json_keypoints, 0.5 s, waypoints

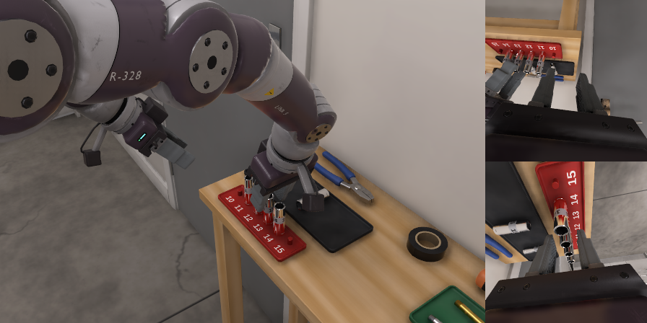R 527 112 68, -5 38 -93, -99 -13 -1, 36. L 421 243 113, 64 -3 -77, 5 100 0, 36. Camera 232 -436 607, 33 73 -60, 90 -43 -3
{"right": {"points": [532.8, 66.9, 179.0, 555.1, 115.8, 68.1, 499.5, 108.3, 67.8]}, "left": {"points": [344.2, 247.2, 205.3, 422.7, 271.3, 113.4, 419.6, 215.0, 113.3]}}

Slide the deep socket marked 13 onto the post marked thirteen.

{"right": {"points": [517.3, 49.7, 266.2, 539.4, 98.6, 155.2, 483.9, 91.1, 155.0]}, "left": {"points": [343.9, 247.2, 205.4, 422.4, 271.2, 113.5, 419.4, 214.9, 113.5]}}
